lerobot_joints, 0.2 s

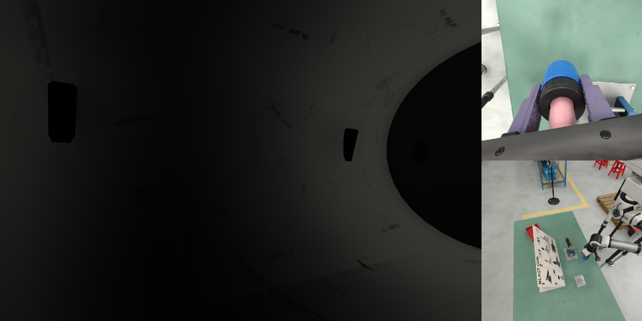R joints -93 100 97 137 88 78 -144, 540 144 94, 1 0 -100, 98 20 1, 45. Torso joints 652. Base. Camera 218 242 373, 80 -47 -37, -49 -87 6
{"j1.pos": -93.3, "j2.pos": 99.9, "j3.pos": 96.9, "j4.pos": 136.5, "j5.pos": 88.3, "j6.pos": 77.6, "j7.pos": -143.9, "grip.pos": 41, "t1.pos": 652.5, "forward.pos": 0.0, "left.pos": 0.0, "turn_left.pos": 0.0}

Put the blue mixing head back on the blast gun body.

{"j1.pos": -95.0, "j2.pos": 103.3, "j3.pos": 86.9, "j4.pos": 135.9, "j5.pos": 78.4, "j6.pos": 82.0, "j7.pos": -144.4, "grip.pos": 32, "t1.pos": 650.7, "forward.pos": 0.0, "left.pos": 0.0, "turn_left.pos": 0.0}
